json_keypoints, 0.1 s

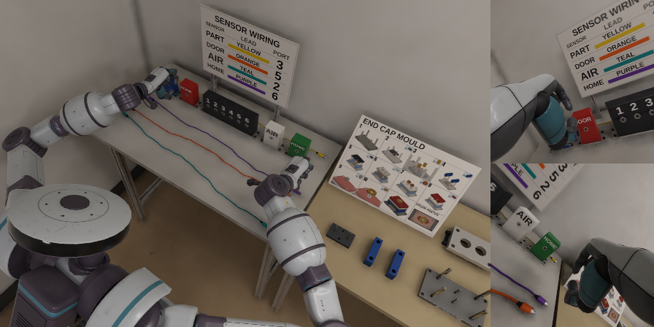R 802 -301 116, 45 -25 -86, 89 7 44, 7, tips 24 38 133, 26 77 135, 8 54 92. L 845 351 155, 61 -7 -79, -78 -22 -58, 9, tips 24 -36 133, 26 -77 135, 8 -55 93. Base. Camera 52 -507 1183, 51 31 -80, 57 -82 5
{"right": {"points": [748.2, -271.1, 219.0, 789.7, -301.5, 109.7, 813.9, -299.7, 121.8], "thumb": [24.3, 38.1, 132.7], "index": [26.5, 77.2, 134.7], "middle": [8.5, 54.1, 92.0]}, "left": {"points": [772.4, 358.9, 250.5, 833.7, 347.7, 146.9, 856.5, 354.1, 163.8], "thumb": [24.5, -36.3, 132.6], "index": [26.5, -77.0, 134.9], "middle": [8.3, -54.6, 92.7]}, "base": [0.0, 0.0, 0.000]}

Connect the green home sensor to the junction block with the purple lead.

{"right": {"points": [754.5, -271.7, 209.3, 792.3, -301.7, 98.5, 817.8, -299.8, 110.2], "thumb": [24.3, 38.0, 133.4], "index": [26.6, 79.1, 135.3], "middle": [8.9, 54.3, 92.7]}, "left": {"points": [775.8, 395.0, 250.3, 831.7, 398.2, 143.1, 855.5, 401.6, 159.6], "thumb": [24.6, -37.3, 133.4], "index": [26.4, -77.8, 135.4], "middle": [8.3, -54.7, 93.5]}, "base": [0.0, 0.1, 0.000]}
